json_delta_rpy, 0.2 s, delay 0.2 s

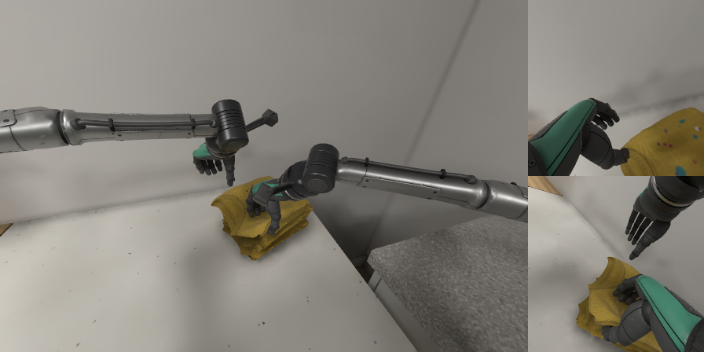R 521 -13 922, 0 9 -100, 80 59 5, 54, tips 15 13 124, 21 83 126, 4 80 126, -12 81 122, -27 82 109. L 623 87 992, 20 -2 -98, -79 -59 -15, 49, tips 15 -15 125, 21 -79 125, 4 -79 126, -12 -79 122, -28 -82 109. Base. Head -2 22. Camera 173 -3 1269, 84 -3 -53, -3 -100 1

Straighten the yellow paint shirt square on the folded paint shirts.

{"right": {"position": {"x": 2.2, "y": 0.7, "z": -0.5}, "rotation": {"roll": 0.0, "pitch": -0.4, "yaw": 0.0}, "grip": 0.43, "thumb": {"thumb_x": 0.0, "thumb_y": 2.3, "thumb_z": 0.0}, "index": {"index_x": 0.0, "index_y": -2.9, "index_z": 0.0}, "middle": {"middle_x": 0.0, "middle_y": -2.6, "middle_z": 0.0}, "ring": {"ring_x": 0.0, "ring_y": -2.9, "ring_z": 0.0}, "little": {"little_x": 0.0, "little_y": -2.3, "little_z": 0.0}}, "left": {"grip": 0.52}}
